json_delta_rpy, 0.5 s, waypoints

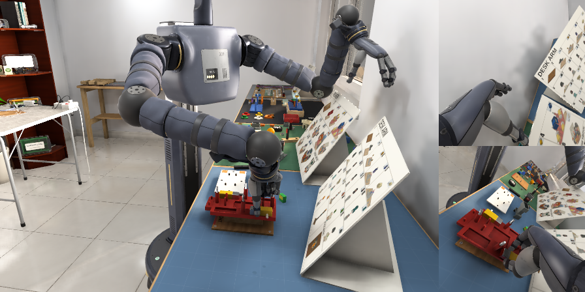R 529 -211 816, 2 0 -100, -60 80 -2, 8, tips 16 30 124, 16 60 125, 7 45 63, -10 42 56, -22 41 51. L 552 265 1096, 0 0 -100, -100 0 0, 96, tips 15 12 123, 21 -106 124, 4 -106 125, -13 -107 122, -28 -104 102. Base. Camera 967 -722 1216, -71 62 -33, 66 75 0

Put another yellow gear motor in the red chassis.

{"right": {"position": {"x": 0.0, "y": -0.2, "z": -0.7}, "grip": 0.17, "thumb": {"thumb_x": -0.3, "thumb_y": -5.7, "thumb_z": 0.1}, "index": {"index_x": -1.5, "index_y": 9.1, "index_z": 0.8}, "middle": {"middle_x": 0.0, "middle_y": -2.0, "middle_z": 6.0}, "ring": {"ring_x": 0.0, "ring_y": 0.0, "ring_z": 4.0}, "little": {"little_x": 0.0, "little_y": -1.0, "little_z": 2.0}}, "left": {"position": {"x": 0.0, "y": -0.1, "z": -0.2}}}
